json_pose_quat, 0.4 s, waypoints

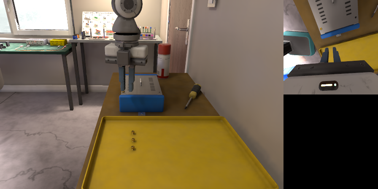R 540 285 109, -1 0 -100, 99 16 -1, 13. Camera 754 -218 332, -29 86 -41, 95 32 2
{"arm": {"position": [0.540, 0.285, 0.109], "rotation": [0.001, -0.650, -0.760, 0.004], "gripper": 0.013}}

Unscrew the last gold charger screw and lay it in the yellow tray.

{"arm": {"position": [0.504, 0.339, 0.095], "rotation": [0.001, -0.897, -0.443, 0.004]}}
